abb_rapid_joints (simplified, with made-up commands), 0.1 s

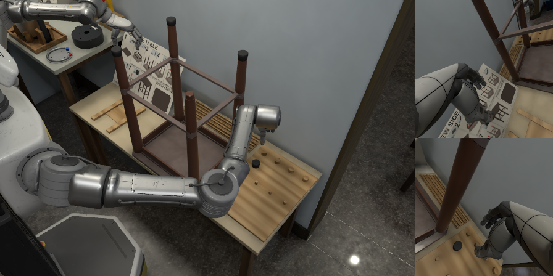R joints 61 52 -57 79 74 -52 7, 799 -282 216, 0 0 -100, 86 51 0, 54, tips 13 16 134, 25 86 136, 7 86 136, -11 86 131. L joints 59 89 -55 116 88 -52 16, 625 380 353, 0 0 -100, -88 48 0, 65, tips 12 -10 134, 25 -91 135, 7 -91 135, -12 -92 131. Torso joints 568. Base. Camera 37 -851 1218, 43 52 -74, 76 -65 0
T_ROB_R: MoveAbsJ [61.3,52.1,-57.1,78.7,74.0,-52.2,6.6], v10, fine, tool0;
T_ROB_R: g_MoveTo 54.1;
T_ROB_R: Set_thumb [12.8,15.7,134.2];
T_ROB_R: Set_index [24.8,85.8,135.6];
T_ROB_R: Set_middle [6.7,86.1,135.8];
T_ROB_R: Set_ring [-11.0,85.8,131.4];
T_ROB_L: MoveAbsJ [59.2,89.0,-54.5,115.7,87.5,-51.7,16.1], v10, fine, tool0;
T_ROB_L: g_MoveTo 64.8;
T_ROB_L: Set_thumb [12.0,-10.3,133.8];
T_ROB_L: Set_index [24.7,-91.3,135.4];
T_ROB_L: Set_middle [6.5,-91.3,135.3];
T_ROB_L: Set_ring [-11.6,-92.2,131.4];
Set_torso [567.7];
Set_base [0.0,0.0,0.0];

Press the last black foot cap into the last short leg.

T_ROB_R: MoveAbsJ [57.3,48.2,-58.4,74.9,71.0,-47.3,5.0], v400, fine, tool0;
T_ROB_R: g_MoveTo 54.4;
T_ROB_R: Set_thumb [12.4,15.8,134.3];
T_ROB_R: Set_index [24.8,86.5,136.1];
T_ROB_R: Set_ring [-11.0,86.0,131.4];
T_ROB_L: g_MoveTo 65.3;
T_ROB_L: Set_thumb [12.3,-10.4,133.8];
T_ROB_L: Set_index [24.7,-91.5,135.4];
T_ROB_L: Set_middle [6.5,-91.4,135.3];
T_ROB_L: Set_ring [-11.8,-91.8,131.4];
